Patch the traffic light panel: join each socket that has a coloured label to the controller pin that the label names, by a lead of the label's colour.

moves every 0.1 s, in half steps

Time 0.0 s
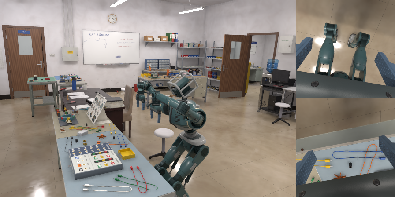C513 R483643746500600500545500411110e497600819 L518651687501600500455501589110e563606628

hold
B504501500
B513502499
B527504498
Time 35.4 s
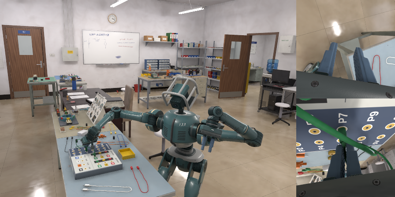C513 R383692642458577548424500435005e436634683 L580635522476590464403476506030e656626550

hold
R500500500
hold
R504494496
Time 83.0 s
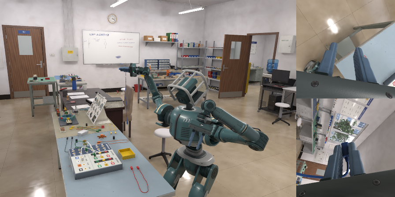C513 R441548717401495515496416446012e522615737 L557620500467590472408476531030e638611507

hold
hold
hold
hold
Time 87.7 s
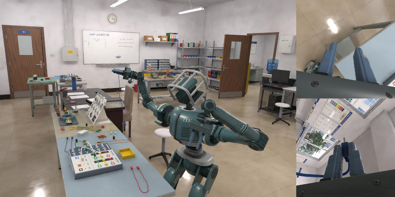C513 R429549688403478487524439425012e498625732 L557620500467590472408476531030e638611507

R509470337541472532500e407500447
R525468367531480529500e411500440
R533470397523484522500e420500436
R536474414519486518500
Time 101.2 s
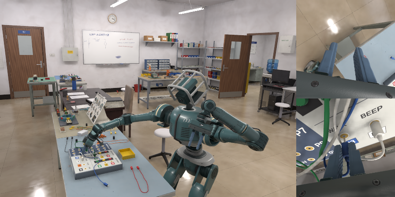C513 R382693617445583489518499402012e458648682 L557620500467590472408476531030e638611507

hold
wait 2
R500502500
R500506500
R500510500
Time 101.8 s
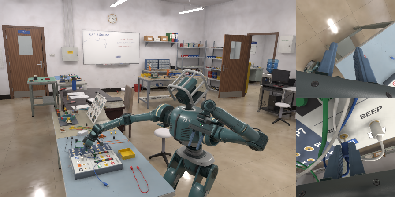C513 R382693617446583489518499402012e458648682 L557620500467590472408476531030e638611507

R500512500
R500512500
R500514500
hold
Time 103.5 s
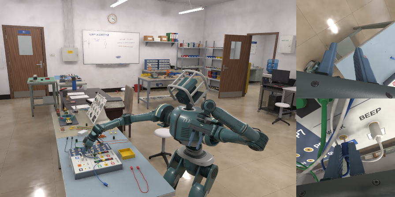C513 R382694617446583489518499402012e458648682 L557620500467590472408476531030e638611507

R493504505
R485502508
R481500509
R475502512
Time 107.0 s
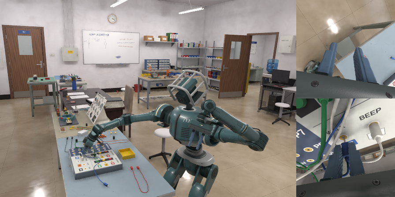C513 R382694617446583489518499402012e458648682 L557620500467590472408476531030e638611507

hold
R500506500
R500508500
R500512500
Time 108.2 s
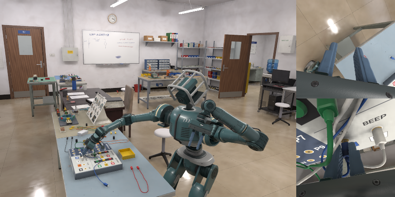C513 R382696617436576488519500402012e460649685 L557620500467590472408476531030e638611507

R504496498496498516500
hold
hold
R504498498
R504502498
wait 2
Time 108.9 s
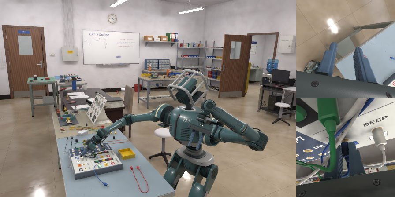C513 R382696617432572487519501402012e461650687 L557620500467590472408476531030e638611507

R501502499501500496500
R500502497501502490500
R497502497502502486500
R500502497501500487500
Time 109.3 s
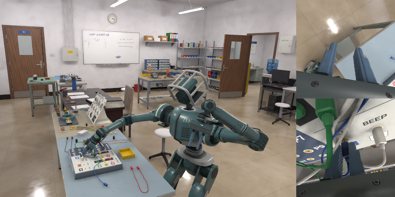C513 R382696617436576489518501402012e460650685 L557620500467590472408476531030e638611507

R500502497500500492500
hold
hold
R501508499
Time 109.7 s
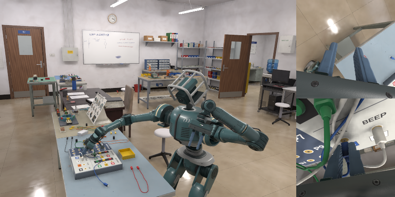C513 R382696617438578489518500402012e459649684 L557620500467590472408476531030e638611507

R501514499
R501520499
R501524499
R503530500
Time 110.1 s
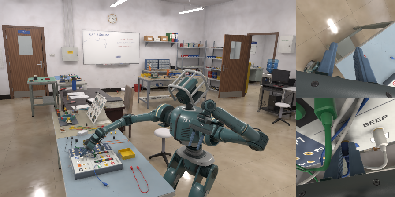C513 R382697617437577489518500402012e460650684 L558620500467590472408476531030e638611507

R503530500
R503528500
hold
hold
R501520499
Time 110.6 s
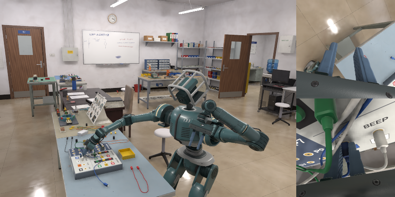C513 R382697617437577489518500402012e460650684 L558620500467590472408476531030e638611507

R500510497
R500504497
R500500497
R500498497
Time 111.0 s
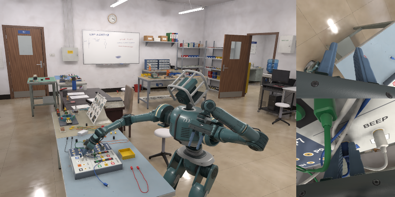C513 R382697617438578489518500402012e459650684 L557620500467590472408476531030e638611507

hold
hold
R501498499500498500510
R501498499500498500509
hold
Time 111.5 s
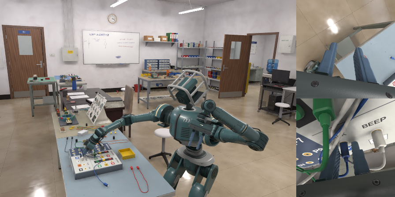C513 R382697617439578489519501402021e459650684 L557620500467590472408476531030e638611507

hold
R504492501
R514480502
R524456503
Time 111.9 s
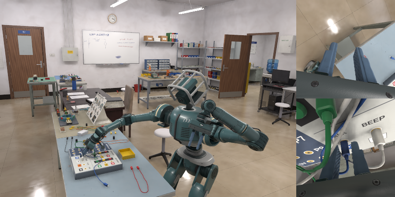C513 R383695617439578489519500402021e460649685 L557620500467590472408476531030e638611507

R530430506
R528410505497500500500
R523402505
R517406502501500499500
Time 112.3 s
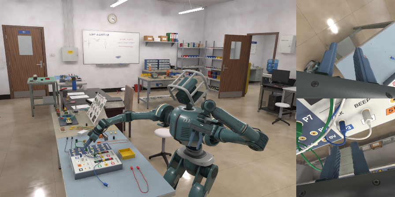C513 R389678618438578488518499402021e460643690 L557620500467590472408476531030e638611507

R511416502
R507434501
R504454501
R503474500
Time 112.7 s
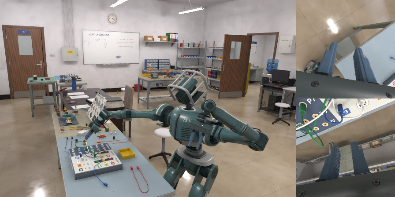C513 R391663619439578489518500402021e459639689 L557620500467590472408476531030e638611507

hold
hold
hold
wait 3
R500502500
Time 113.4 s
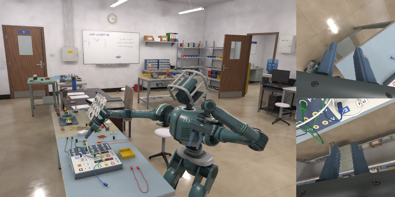C513 R391662619439578489518500402021e459639689 L557620500467590472408476531030e638611507

hold
hold
hold
B500500505
B500500518
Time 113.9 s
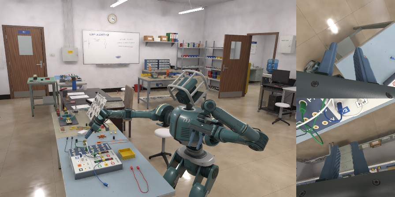C513 R391662618439578488519500402021e459639688 L558620500467590472408476531030e638611507

B501500537
B502501552
B502501560
B502501560
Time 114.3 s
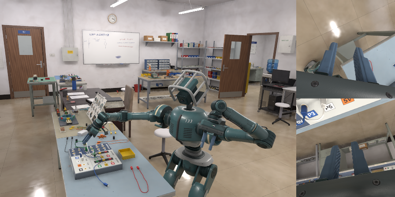C513 R394662591441578480532500405021e451639671 L575620497471590468405476518030e654611516

B501501552
B501501536
B500501518
R499500501
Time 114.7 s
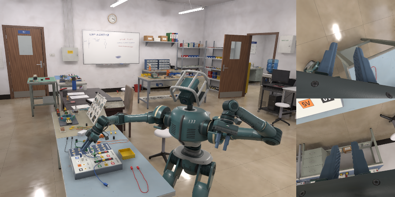C513 R399662570444578474543500410021e447639655 L590620498475590464403476506030e666611525

hold
hold
hold
hold
hold
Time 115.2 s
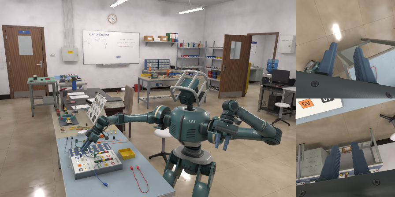C513 R399662570444578473543500410021e447639655 L590620498475590464403476507030e666611524

R515510492498502496509
R535520483498504487500
R553526473495510470500
R564526466491516456500
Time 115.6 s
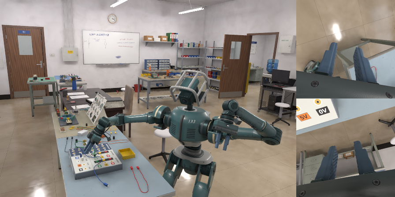C513 R405665567452583474539494408030e447640652 L590620498475590464403476507030e666611525

R564524469491520448500
R560520471492522444500
R556518472492526444500
R553518473492528444500
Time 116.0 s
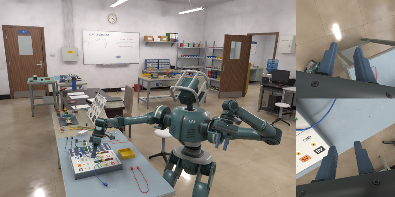C513 R419670561483595474517477404030e447642644 L590620498475590464403476507030e666611525

R550520475495528444500
R546522477497528445500
R544528479498530446500
R542534479498532446500
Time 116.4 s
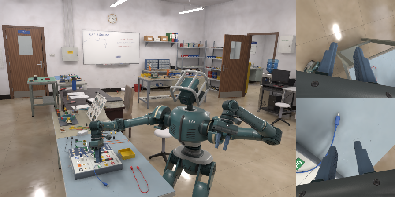C513 R429675556517594471485474405030e448645638 L590620498475590464403476507030e666611525

R536544482499534448500
R531552485501534446500
R524564486502534448500
R521570486502532450500
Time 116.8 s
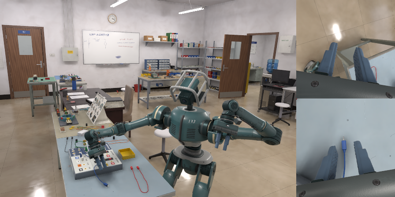C513 R436686552544582464453487413030e451653635 L590620498475590464403476507030e666611525

R517574488503526462500
R515572490500518473500
R511558491499510486500
R507540495
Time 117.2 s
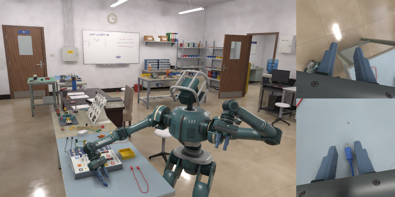C513 R439701550555572458439500420030e454661633 L590620498475590464403476507030e666611525

R503520497
hold
hold
hold
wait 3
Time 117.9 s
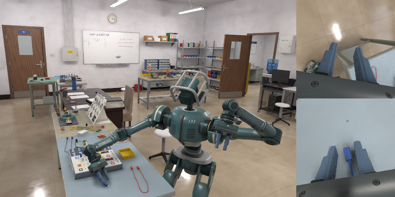C513 R440704550555572458439500421030e454662633 L590620498475590464403476507030e666611525

R499498501
hold
hold
hold
R497510500494494489500
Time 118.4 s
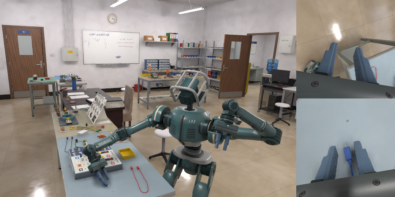C513 R439703550555572458439500421030e454661633 L590620498475590464403476507030e666611525

R497522500488488481500
R500526500491492486500
R501524501
R501520501
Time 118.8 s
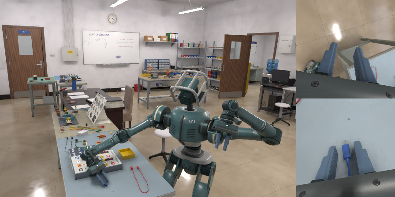C513 R439707550564564457444501417030e456662627 L590620498475590464403476507030e666611524

R500516500
R499508499
hold
hold
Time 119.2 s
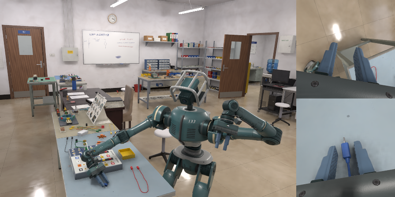C513 R439710550563564457444501417030e457663626 L590620498475590464403476507030e666611525

hold
R499504501500500500470
hold
hold
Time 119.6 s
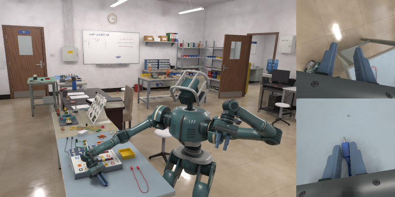C513 R439710550564564457444501417013e457663626 L590620498475590464403476507030e666611525

hold
hold
hold
R500492497
R501470499
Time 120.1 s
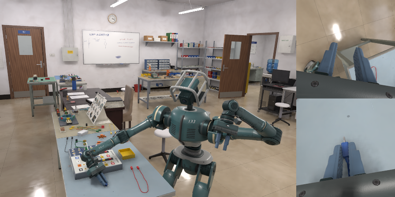C513 R439709550564564457444501417012e456662626 L590620498475590464403476507030e666611525

R500442503503506497500
R496420510511516488500
R495412514516524480500
R495416517520530475500
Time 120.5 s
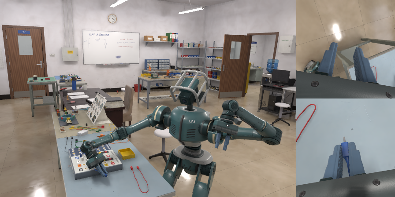C513 R438692552564562454434514426012e453659633 L590620498475590464403476507030e666611525

R495422520523532472500
R494428521524534471500
R492430520527536471500
R492436520527536471500
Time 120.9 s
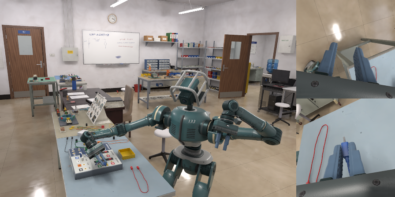C513 R437677557563558449423540451012e451655641 L590620498475590464403476507030e666611525

R494440521527536471500
R492444526529536469500
R491446530529538469500
R489452536529538469500
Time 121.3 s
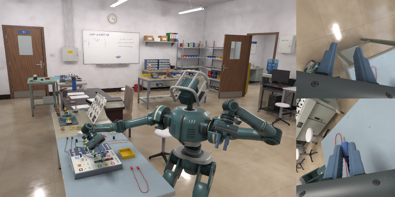C513 R435665562560556443425564483012e449651648 L590620498475590464403476507030e666611525

R486460542529538469500
R485466546530538468500
R483472550530538468500
R482478554530540468500
